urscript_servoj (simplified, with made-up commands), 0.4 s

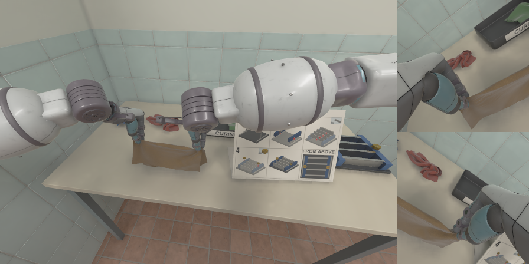R joints 126 27 -105 121 56 -83 103, 631 50 171, -1 0 -100, 100 -6 -1, 0, tips 20 48 154, 35 56 153, 6 62 154. L joints 96 71 -72 127 55 -71 56, 645 286 171, -1 0 -100, -100 5 1, 0, tips 20 -47 154, 27 -64 155, 6 -62 155. Torso joints 459. Base. Head 6 40. Camera 211 9 587, 76 7 -64, 10 -100 0
right: servoj([2.2001, 0.4641, -1.8333, 2.1185, 0.9858, -1.4506, 1.8060])
right: rq_move(255)
right: set_thumb([0.020, 0.048, 0.154])
right: set_index([0.035, 0.056, 0.153])
right: set_middle([0.006, 0.062, 0.154])
left: servoj([1.6819, 1.2404, -1.2644, 2.2136, 0.9652, -1.2391, 0.9778])
left: rq_move(255)
left: set_thumb([0.020, -0.047, 0.154])
left: set_index([0.027, -0.064, 0.155])
left: set_middle([0.006, -0.062, 0.155])
set_torso([0.459])
set_base([0.000, 0.000, 0.0000])
set_head([0.0977, 0.6994])

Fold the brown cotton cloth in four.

right: servoj([2.1993, 0.4658, -1.8331, 2.1191, 0.9846, -1.4484, 1.8058])
right: set_thumb([0.024, 0.080, 0.142])
right: set_index([0.028, 0.045, 0.147])
right: set_middle([0.007, 0.055, 0.150])
left: servoj([1.6821, 1.2404, -1.2646, 2.2128, 0.9656, -1.2397, 0.9771])
left: set_thumb([0.025, -0.078, 0.142])
left: set_index([0.029, -0.043, 0.147])
left: set_middle([0.007, -0.053, 0.150])
